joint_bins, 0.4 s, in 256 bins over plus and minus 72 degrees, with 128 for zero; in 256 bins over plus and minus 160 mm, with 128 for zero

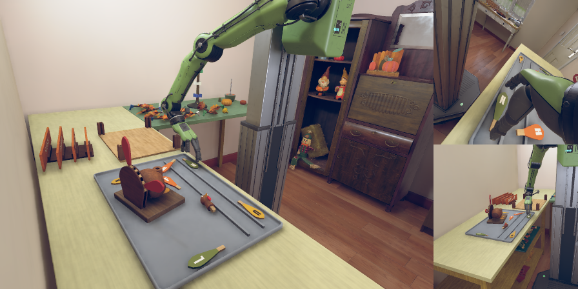R joints -64 23 40 64 21, -215 -361 52, 3 6 -100, 100 8 4, 96, tips 15 -12 123, 23 103 125, 6 106 125, -10 40 66. Torso joints 880. Base. Camera 621 -870 495, -73 57 -37, 59 80 6

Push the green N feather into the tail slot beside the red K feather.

138 124 114 130 121 255 128 128 128 128 128 128 128 128 128 128 128 128 128 128 128 128
